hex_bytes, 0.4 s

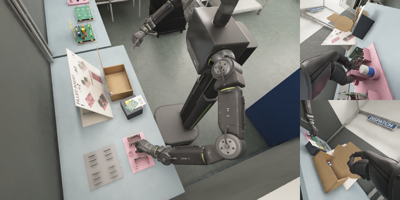R -49 794 894, -36 79 -50, -42 -62 -67, 0, tips 28 65 79, 24 92 102, 5 34 54, -9 31 50, -19 31 46. L -1 925 225, -49 87 -6, 64 32 -70, 12, tips 2 -25 104, 19 -47 104, 6 -53 106, -9 -36 47, -18 -35 42. Base. Camera 1839, 6 86 51, 100 -7 0

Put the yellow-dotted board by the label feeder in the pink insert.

800800800800800800FFF800800800800800800800800800800800800800800800800800800800800800AA586B84A80280078680C7FF7A87F58048048377FB81D847800800800
